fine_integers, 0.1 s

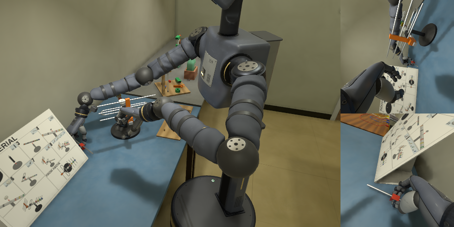R 696 -107 24, -16 18 -97, 83 55 -4, 10, tips 15 34 124, 24 59 126, 6 60 125, -10 40 61, -21 40 55. L 495 121 236, 63 6 -78, -30 94 -17, 28, tips 15 -25 124, 24 -68 126, 6 -68 125, -10 -40 66, -21 -39 59. Camera 493 863 792, -20 -81 -55, -97 24 0
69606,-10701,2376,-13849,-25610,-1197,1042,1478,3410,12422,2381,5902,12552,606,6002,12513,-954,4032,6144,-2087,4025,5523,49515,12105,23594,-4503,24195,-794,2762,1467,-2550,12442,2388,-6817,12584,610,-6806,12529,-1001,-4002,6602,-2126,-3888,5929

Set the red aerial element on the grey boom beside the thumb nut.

69661,-10753,3007,-13848,-25611,-1201,0,1726,5388,11676,2190,4848,12167,555,5072,12120,-957,4030,5974,-2087,4020,5347,49514,12095,23596,-4503,24195,-793,2767,1470,-2560,12442,2400,-6901,12551,606,-6813,12530,-1004,-4005,6614,-2101,-3895,5893
